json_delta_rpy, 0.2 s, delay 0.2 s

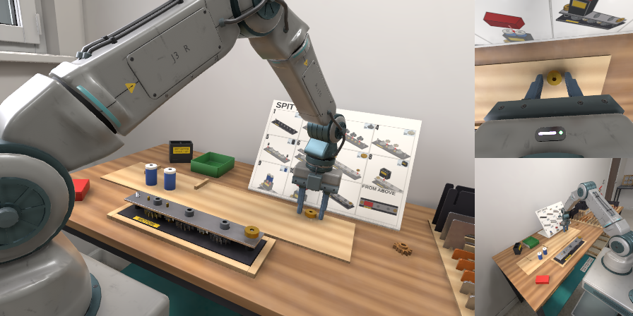R 607 -232 873, 0 -1 -100, 1 -100 1, 44. Base. Camera -69 -311 1220, 87 38 -32, 43 -90 9

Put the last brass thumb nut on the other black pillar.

{"arm": {"grip": 0.17}}
